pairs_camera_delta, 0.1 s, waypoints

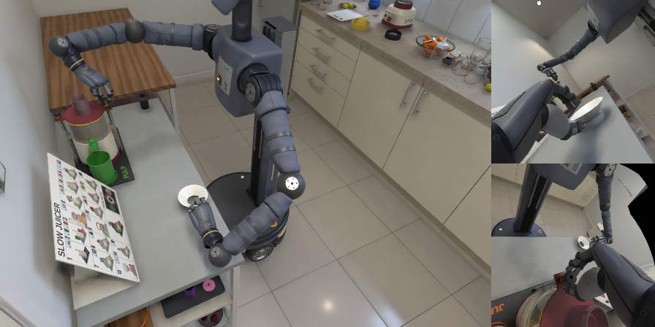R -546 -252 1225, -1 74 67, 95 22 -23, 18, tips 15 28 125, 24 61 126, 6 62 125, -10 43 55, -22 42 51. L -164 162 1141, -38 -9 92, 23 95 19, 30, tips 15 -24 124, 23 -69 126, 6 -69 125, -10 -40 66, -21 -39 60. Base. Camera 1718, 4 -72 -69

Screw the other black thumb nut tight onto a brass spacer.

R: position x=-2 y=+0 z=+0 grip=-16 thumb thumb_x=+2 thumb_y=+14 thumb_z=-3 index index_x=-2 index_y=-10 index_z=-3 middle middle_x=+0 middle_y=-4 middle_z=-2 ring ring_x=+0 ring_y=+0 ring_z=+0 little little_x=+0 little_y=+0 little_z=+0 | L: position x=+0 y=+0 z=+0 grip=-1 thumb thumb_x=+0 thumb_y=+0 thumb_z=-1 middle middle_x=+0 middle_y=+0 middle_z=+0 ring ring_x=-1 ring_y=+0 ring_z=+0 little little_x=+0 little_y=+0 little_z=+1 | base forward=+0 left=+0 turn_left=+0.0
